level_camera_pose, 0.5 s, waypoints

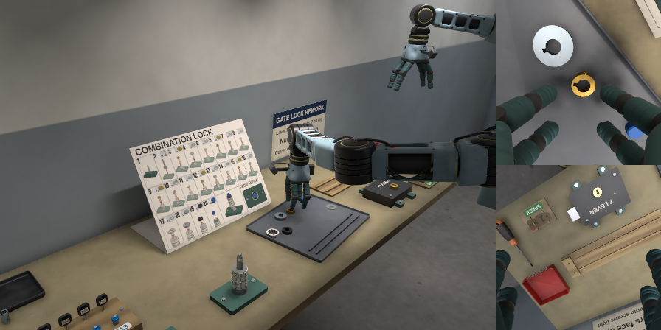R 553 281 1378, 0 100 0, -95 0 -30, 112, tips 19 -66 131, 19 66 131, -19 66 131, -19 -66 131. L 166 612 1154, 0 100 0, -14 0 99, 35, tips 19 26 131, 19 -26 131, -19 -26 131, -19 25 131. Base. Camera 660, 1 39 92, 100 -2 0
R638570595500600500405500470112t500500500i500500500m500500500r500500500 L541653538500600500486500599035t500500500i500500500m500500500r500500500 B500500500

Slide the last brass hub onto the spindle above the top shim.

L543661540500600500486500599035t500499500
